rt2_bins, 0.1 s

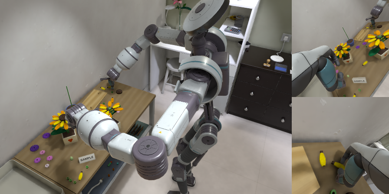R 775 -331 -1, 1 -3 -100, 49 -87 3, 8, tips 24 38 133, 26 79 135, 9 54 93. L 601 439 303, 0 0 -100, -87 49 0, 14, tips 24 -34 133, 26 -82 135, 9 -54 93. Base. Camera -27 1146 1271, 24 -73 -64, -95 -31 0

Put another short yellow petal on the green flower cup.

0 128 128 128 128 128 128 245 128 128 128 128 126 128 128 128 128 128 128 128 128 128 128 225 128 128 128 128 128 128 128 128 128 128 128 128
